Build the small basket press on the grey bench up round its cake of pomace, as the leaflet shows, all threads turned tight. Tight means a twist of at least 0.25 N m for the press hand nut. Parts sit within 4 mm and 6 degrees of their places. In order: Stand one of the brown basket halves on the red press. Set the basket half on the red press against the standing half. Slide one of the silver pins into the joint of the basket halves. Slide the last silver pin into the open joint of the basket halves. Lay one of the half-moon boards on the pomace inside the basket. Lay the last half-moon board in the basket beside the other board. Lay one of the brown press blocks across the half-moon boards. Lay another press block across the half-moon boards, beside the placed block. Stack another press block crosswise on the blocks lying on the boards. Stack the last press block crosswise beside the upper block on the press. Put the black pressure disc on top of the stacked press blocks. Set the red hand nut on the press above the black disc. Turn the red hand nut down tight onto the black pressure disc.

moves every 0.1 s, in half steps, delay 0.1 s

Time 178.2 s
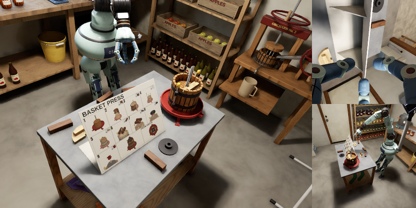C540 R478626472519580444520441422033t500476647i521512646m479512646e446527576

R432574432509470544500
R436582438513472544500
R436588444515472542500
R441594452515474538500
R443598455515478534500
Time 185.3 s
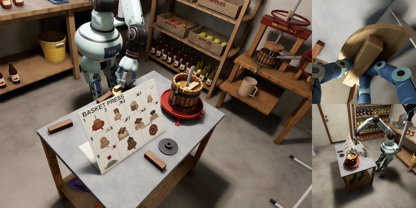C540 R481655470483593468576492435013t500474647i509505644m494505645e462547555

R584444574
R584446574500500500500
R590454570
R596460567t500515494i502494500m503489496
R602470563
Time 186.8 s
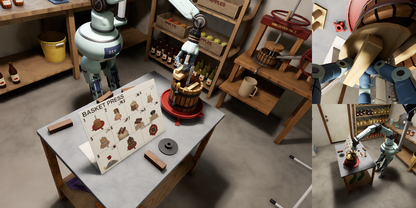C540 R556647508483593467575491435013t500474647i509505644m494505645e497562573

Ri500494498m502489496
R500500500
hold
hold
R502500498500504498500
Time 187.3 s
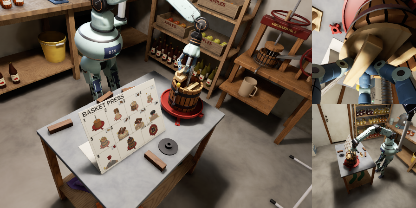C540 R559649508483593467575490435013t500474647i509505644m494505645e499565573

R504500496500506498500
R506502494500506498500
R506504494502506498500
R506504496502508496500
R504504496500508496500
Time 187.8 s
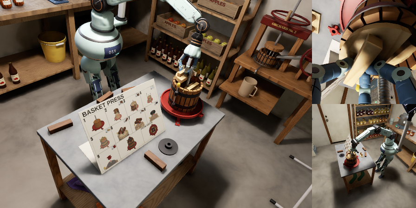C540 R560650507483593468572489432013t500474647i509505644m494505645e500567571

R504508496500504498500
R502516498
R500522500500502500500
R498524500
R498530502
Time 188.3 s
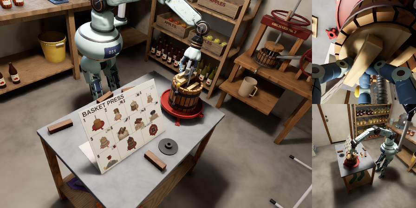C540 R560653506484594469569488428013t500474647i509505644m494505645e501570570

R498534502
R500532500
R500528498
R502522498
R502514496
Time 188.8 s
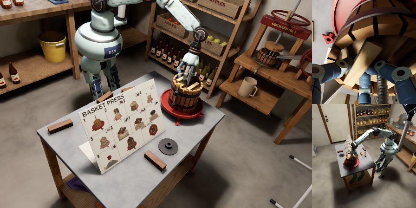C540 R560662506484594469569488428013t500474647i509505644m494505645e502574569

R502506498
hold
R500502500
hold
Rt500511496i500496500m502491497
Rt500504499i500499500m501497499
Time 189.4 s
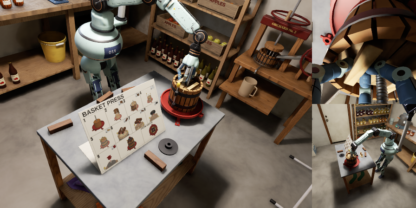C540 R561663506484594469569489428013t500475647i509505644m494506645e502575569

Rt500499500i501500500m499500500
Rt500496500i503501500m497501500
Rt500495500i505502500m495501500
Rt500492500i514507501m482508500
R500500500t500492500m479509500
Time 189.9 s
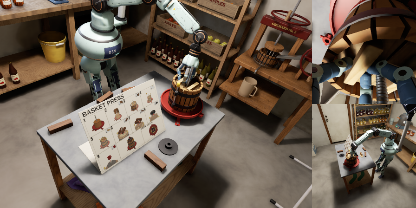C540 R561664506484594469569488428019t500472647i511507644m492508646e502575569

Rt500492500i509505502m486506501
Rm495502501
Rt500495500i502501501
Rm501499500
Ri501501500
hold
R500498502i502501500
R498492502t500497501i501501500
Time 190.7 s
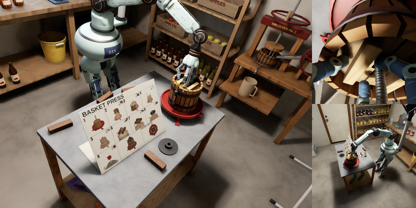C540 R561664506484594469569488428044t500465646i523513646m475514646e502575569

R498478502
R500462500
R500448500t500500501
R498442500t500506500
R484440504t500509500
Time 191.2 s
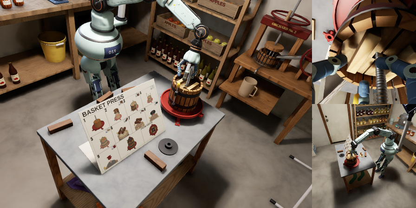C540 R561656506484594469569488428047t500463647i524514646m475514646e501571570

R470446511500498498500
R454448515498496494500
R444452517498496490500t500502500
R442460518498494486500
R444472513498494486500
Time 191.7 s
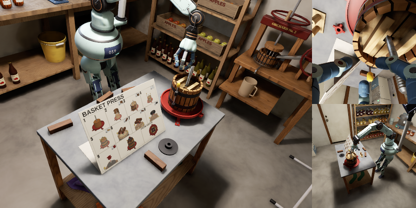C540 R551641509489594467570484430041t500472647i524514646m475514646e491553575

R434480508496492488500
R422490504494490488500
R404504501492486486500
R388518497492484484500
R384528491492486490500
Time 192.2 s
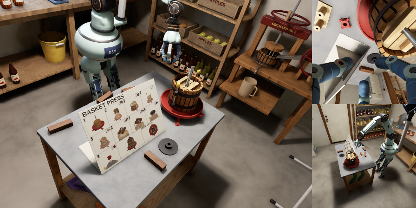C540 R532637511505592461573470439040t500472647i524514646m475514646e472534582

R384538487492488498500
R386546487494490506500
R390550489496492512500
R404554491496496514500
R414556494498498516500
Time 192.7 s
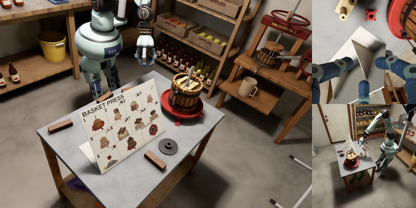C540 R500648508511589456579466450040t500472647i524514646m475514646e458528582

R418566500501500522500
R416576504503502528500
R424586510505504532500
R430594516505504532500
R442596518505506528500
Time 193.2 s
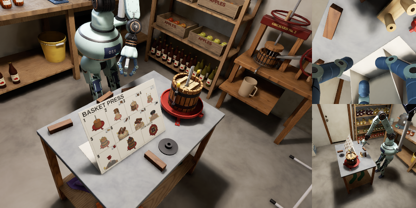C540 R477668509491590458585485449040t500472647i524514646m475514646e461535570

R448594517503508524500
R458582517502506518500
R466568513502504510500
R476556511
R484544508
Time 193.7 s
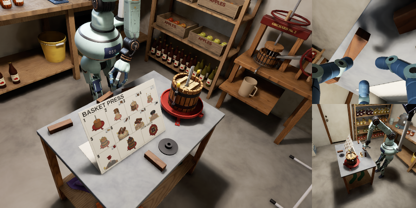C540 R463691513472588463583503444040t500472647i524514646m475514646e471552555

R492524504
hold
hold
hold
Rt500494500i497498501m503498501
Rt500493500
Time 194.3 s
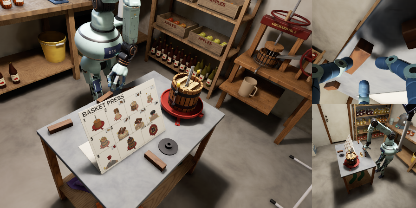C540 R461697514471588463583503444040t500472647i524514646m475514646e472557552

Rt500493500m503498500
Rt500492500i496497499m505497499
Rt500492500i496498499
Rt500492500
Rt500492500
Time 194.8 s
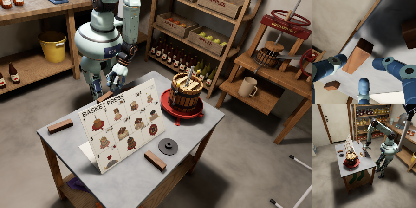C540 R461697514471588463583503444040t500461647i520511647m481511647e472557552

Rt500493499
hold
Rt500498500
hold
hold
R494510488
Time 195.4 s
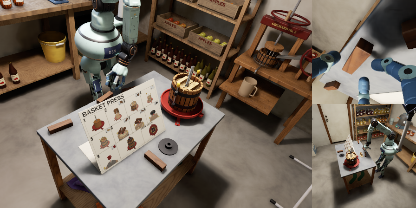C540 R461697514471588463583503444044t500452647i518511646m482510646e472557552

R487522474
R485526470
R487526470
R491526478
R494528484
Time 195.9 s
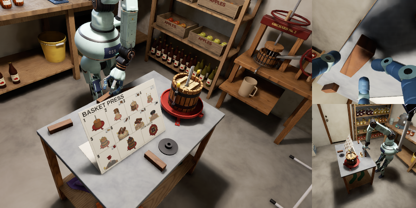C540 R458702508471588463583503444044t500452647i518511646m482510646e470562547

R496528492
R498524498
R500514500
hold
hold
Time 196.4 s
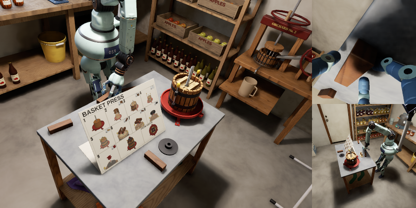C540 R457709506471588463583503444044t500452647i518511646m482510646e470568543

R500500500
Rt500505500i496498500m504498500
hold
Rt500505500i496498500m504498500
Rt500505500i496497500m504498500
Rt500505500i496497500m504498500
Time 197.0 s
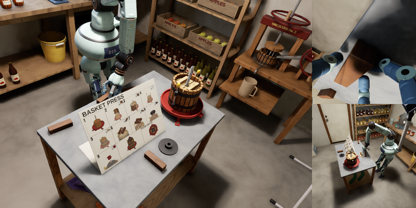C540 R457709506471588463583503444036t500456647i515509646m485509646e470568543

Rt500505500i496497500m504498500
Rt500505500i496498500m504497500
Rt500501500i496497500m504497500
Ri495497500m500499500
Ri495496499
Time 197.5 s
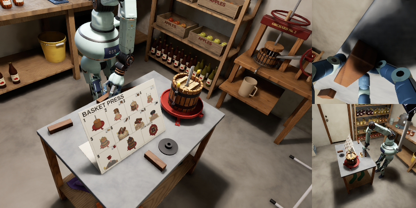C540 R457709506471588463583503444026t500461647i510507647m490506647e470568543

Ri494496499
Rt500505498i495496496m506496497
Rt500512497i489492492m513493493
Rt500518495i483489487m519489488
Rt500518495i483489487
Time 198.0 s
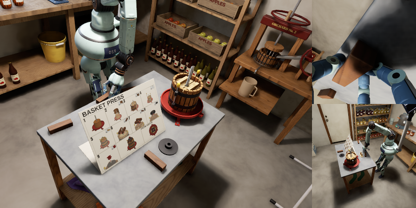C540 R457709506471588463583503444021t500461647i505505646m492505646e470568543

Ri484489488m516490489
hold
Ri484489488
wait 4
R500472500
R502444500
R504428502
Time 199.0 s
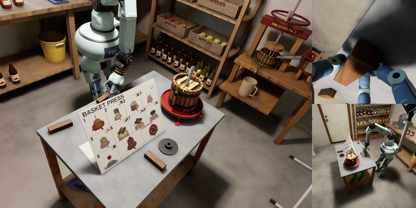C540 R457707506471588463583503444019t500462646i505505646m494504645e470566544

R508420506
R524408513
R543400523500496502500
R561400532500486502500
R573410540500476500500
